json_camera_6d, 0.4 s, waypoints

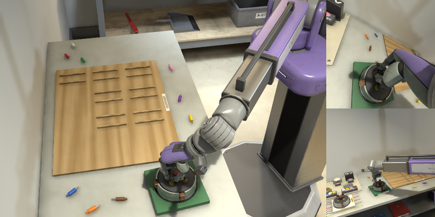R 27 196 1128, 1 75 66, -94 -22 26, 0, tips 14 36 121, 16 62 122, 7 33 70, -8 29 64, -17 31 56. Base. Camera 1847, 0 -74 -67
{"arm": {"position": [0.027, 0.196, 1.128], "rotation": [-0.342, 0.620, -0.707, -0.940, -0.220, 0.261], "gripper": 0.000, "thumb": [0.014, 0.036, 0.121], "index": [0.016, 0.062, 0.122], "middle": [0.007, 0.033, 0.070], "ring": [-0.008, 0.029, 0.064], "little": [-0.017, 0.031, 0.056]}, "base": [0.000, 0.000, 0.000]}

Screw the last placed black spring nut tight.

{"arm": {"position": [0.027, 0.196, 1.128], "rotation": [-0.970, 0.160, -0.181, -0.242, -0.643, 0.727], "gripper": 0.000, "thumb": [0.018, 0.051, 0.115], "index": [0.018, 0.050, 0.119], "middle": [0.007, 0.033, 0.070], "ring": [-0.009, 0.029, 0.062], "little": [-0.017, 0.031, 0.057]}, "base": [0.000, 0.000, 0.000]}
